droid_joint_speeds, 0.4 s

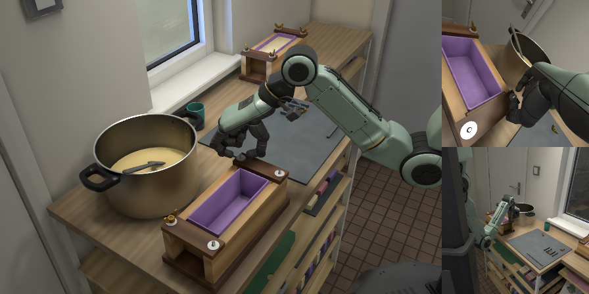R joints 30 13 118 6 -95 -7, 559 -228 108, 0 0 -100, 94 -34 0, 14, tips 22 33 129, 23 80 130, 8 52 89, -13 48 80. Torso joints 582. Base. Camera 757 498 703, -17 -78 -60, -97 24 -4

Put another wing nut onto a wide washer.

[0.00, -0.01, -0.01, 0.00, 0.01, 0.00, 0.87, 0.000, 0.000, 0.000, 0.000, 0.000, 0.000, 0.000, 0.000, 0.003, 0.000, 0.000, 0.000, 0.074, 0.000, 0.000, 0.000]
